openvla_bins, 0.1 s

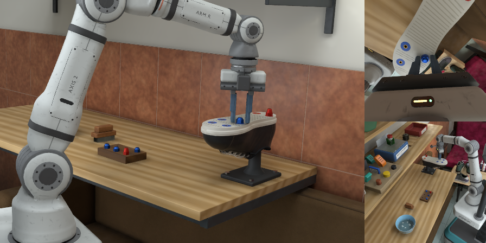R 149 -10 1447, -4 98 21, 100 5 -4, 26. Base. Camera 478, 4 -98 -21

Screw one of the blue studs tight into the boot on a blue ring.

128 128 128 130 86 121 60 128 128 128
